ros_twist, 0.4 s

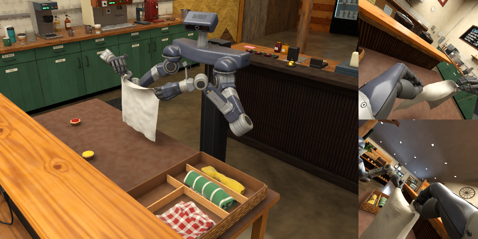R 460 -193 401, 19 75 -64, 15 62 77, 0, tips 14 48 121, 22 52 125, 3 55 125, -13 48 122, -28 50 109. L 455 70 378, 1 -95 -31, -99 -4 11, 0, tips 14 -42 124, 21 -48 125, 2 -48 126, -13 -47 121, -27 -49 109. Base. Camera 1449 1241 964, -63 -64 -44, -71 70 0

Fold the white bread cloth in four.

right_twist: {linear: {x: -0.004, y: -0.004, z: -0.026}, angular: {x: -0.09, y: 0.04, z: 0.06}}
right_gripper: {position: 0.000}
right_thumb: {thumb_x: 0.000, thumb_y: 0.000, thumb_z: 0.000}
right_index: {index_x: 0.000, index_y: 0.000, index_z: 0.000}
right_middle: {middle_x: 0.000, middle_y: 0.000, middle_z: 0.000}
right_ring: {ring_x: 0.000, ring_y: 0.000, ring_z: 0.000}
right_little: {little_x: 0.000, little_y: 0.000, little_z: 0.000}
left_twist: {linear: {x: -0.011, y: 0.000, z: 0.016}, angular: {x: 0.17, y: -0.23, z: 0.08}}
left_gripper: {position: 0.000}
left_thumb: {thumb_x: 0.000, thumb_y: 0.000, thumb_z: 0.000}
left_index: {index_x: 0.000, index_y: 0.000, index_z: 0.000}
left_middle: {middle_x: 0.000, middle_y: 0.000, middle_z: 0.000}
left_ring: {ring_x: 0.000, ring_y: 0.000, ring_z: 0.000}
left_little: {little_x: 0.000, little_y: 0.000, little_z: 0.000}
cmd_vel: {linear: {x: 0.000, y: 0.000}, angular: {z: 0.000}}
